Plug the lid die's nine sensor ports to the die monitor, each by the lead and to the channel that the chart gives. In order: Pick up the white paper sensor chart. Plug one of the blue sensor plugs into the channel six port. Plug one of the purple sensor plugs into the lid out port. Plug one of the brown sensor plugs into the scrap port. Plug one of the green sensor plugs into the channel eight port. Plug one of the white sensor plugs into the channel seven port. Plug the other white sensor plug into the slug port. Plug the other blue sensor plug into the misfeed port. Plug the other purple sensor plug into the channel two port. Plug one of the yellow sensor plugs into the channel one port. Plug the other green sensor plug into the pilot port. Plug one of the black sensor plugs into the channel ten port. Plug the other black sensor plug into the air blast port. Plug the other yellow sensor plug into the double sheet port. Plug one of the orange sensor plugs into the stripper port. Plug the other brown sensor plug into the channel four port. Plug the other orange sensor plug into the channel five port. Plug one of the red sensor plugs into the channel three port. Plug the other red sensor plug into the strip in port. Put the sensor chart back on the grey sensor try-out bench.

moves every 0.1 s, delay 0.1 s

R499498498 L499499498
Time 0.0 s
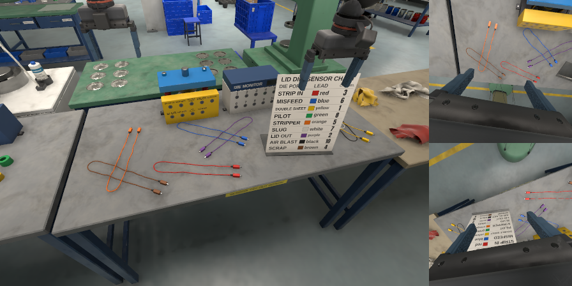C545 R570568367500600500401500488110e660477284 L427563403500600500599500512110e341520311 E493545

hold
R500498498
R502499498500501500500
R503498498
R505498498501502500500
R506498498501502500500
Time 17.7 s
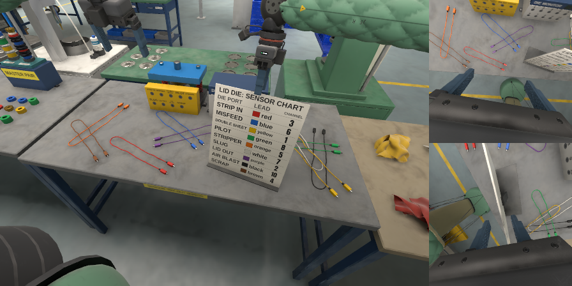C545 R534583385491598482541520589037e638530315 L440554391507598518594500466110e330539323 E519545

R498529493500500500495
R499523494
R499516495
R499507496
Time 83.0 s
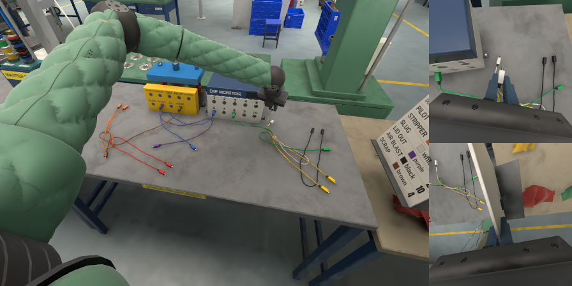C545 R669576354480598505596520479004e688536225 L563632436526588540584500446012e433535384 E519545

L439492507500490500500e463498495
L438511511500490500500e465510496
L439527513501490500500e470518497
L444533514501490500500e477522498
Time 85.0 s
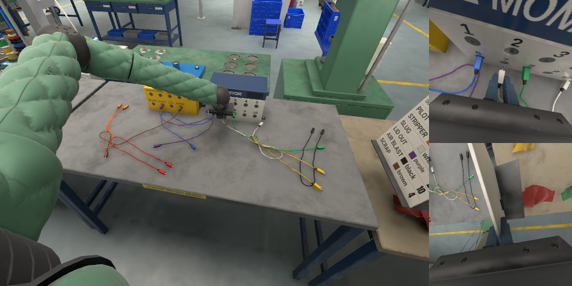C545 R670576355480598504596520479004e688537225 L510657452511585552598500479012e401548379 E519545

L501498510
L501498510
L500498509
hold
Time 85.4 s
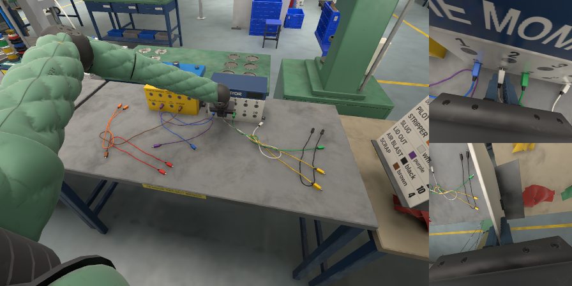C545 R670576355480598504596520479004e688537226 L511657456511585551598500479012e403549380 E519545

hold
hold
L498498500
L498498498e507502502
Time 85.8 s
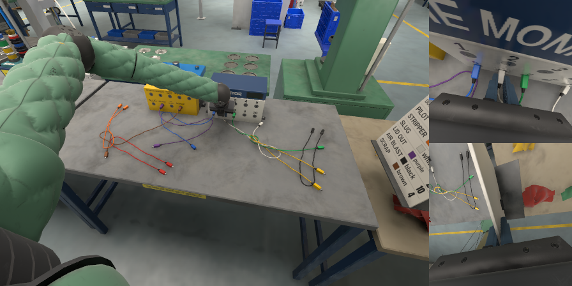C545 R670576355480598504596520479004e688537226 L511657457511585551598500478012e403549380 E519545

L498498497e507502502
Le510502503
hold
hold
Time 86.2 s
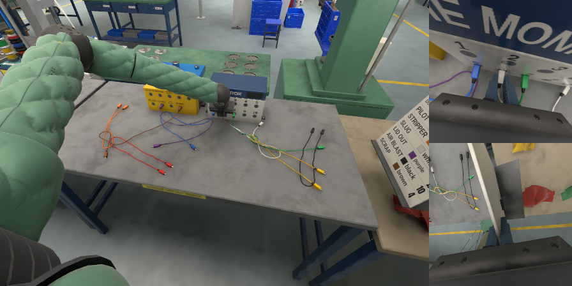C545 R670576354480598504596520479004e688536225 L511657456511585552598500479012e403548380 E519545

L498498497500500500513
hold
hold
hold
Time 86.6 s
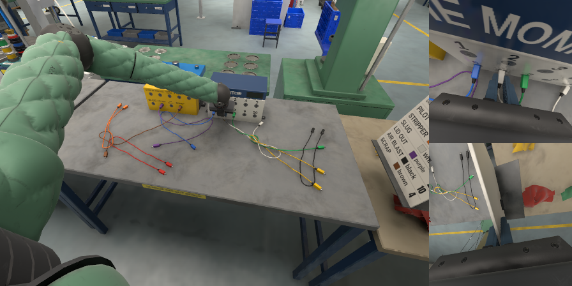C545 R670576354480598504596520479004e688536225 L511657456512585552598500478018e403548380 E519545

L499497499
L502492498500501500500
L506485496501502500500
L518478489502505501500
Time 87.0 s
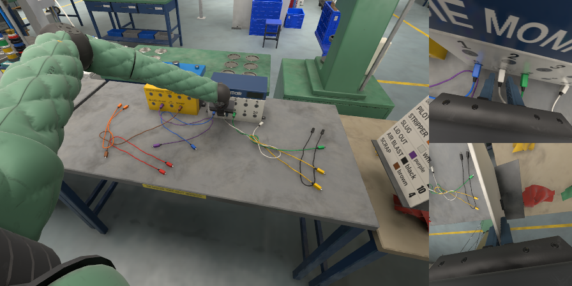C545 R670576354480598504596520479004e689536225 L511655456512585552598500478025e403547380 E519545

L531476482504509502500e523491506
L545484475505512502500e535494509
L553496472506513503500e542501510
L558506470506514503500e549509511
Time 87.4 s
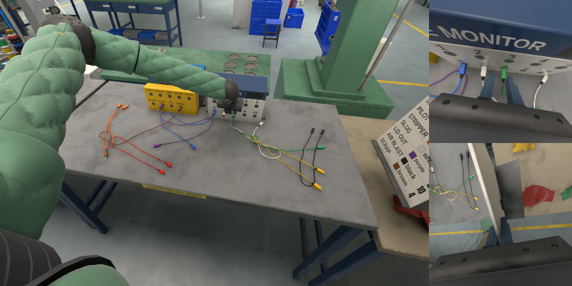C545 R670576354480598504596520479004e689537225 L523648449516582555595503468025e408543381 E519545

L556509472507513503500e551513510
L548515475507512503500e547517508
L539523478506511503500e542522506
L526523484504508502500e533521504
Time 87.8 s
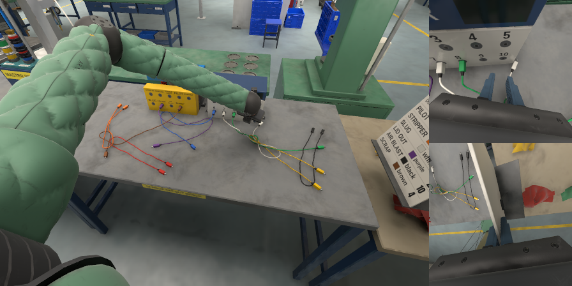C545 R669576355480598504596520479004e688536225 L545652438522578559587512451025e424545384 E519545

L514516492503504500500e524519503
L506507500
L503503505500501500500
L502499513
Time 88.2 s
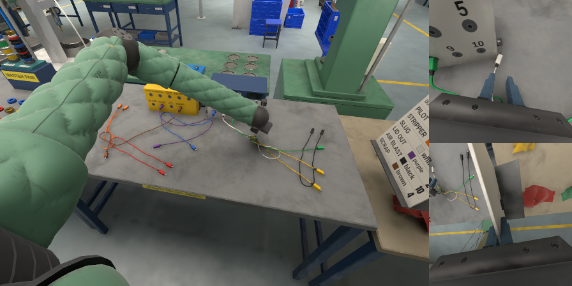C545 R669577355480598505596520479004e688537225 L554661434526576560583515446025e432552385 E519545

L502498518
L502498517
L501498511e513504501
L499498505e511503500
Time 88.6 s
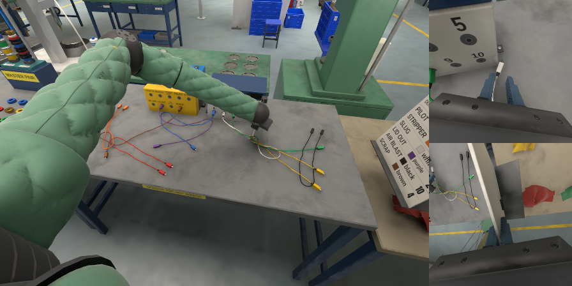C545 R669577355480598504596520479004e688537225 L555661441526576560582516445025e434553385 E519545

Le510504501
hold
L499498499
hold
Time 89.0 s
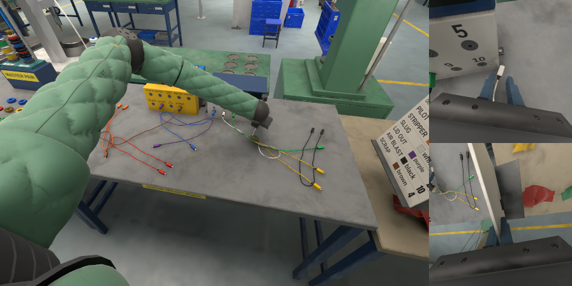C545 R669576355480598505596520479004e688536225 L555660442526576560582515445025e434551385 E519545

hold
L499499499
L499499499
hold
